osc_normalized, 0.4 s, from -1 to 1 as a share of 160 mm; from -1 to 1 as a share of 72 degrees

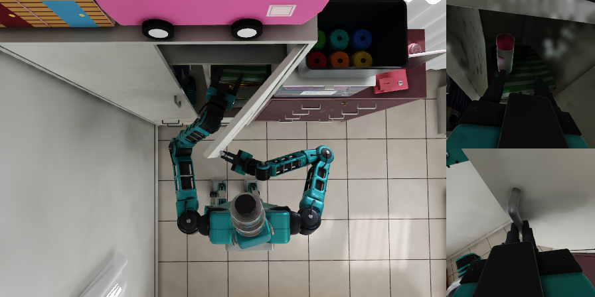R 309 85 1059, 32 72 -61, 91 -41 0, 12. L 596 67 1334, 87 -35 -34, -38 -93 0, 62. Camera 303 100 2290, 3 0 -100, -1 -100 0

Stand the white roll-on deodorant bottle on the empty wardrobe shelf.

[0.000, 0.000, 0.000, 0.000, 0.000, 0.000, 0.99, 0.169, 0.000, -0.027, 0.021, 0.061, 0.113, -0.32]
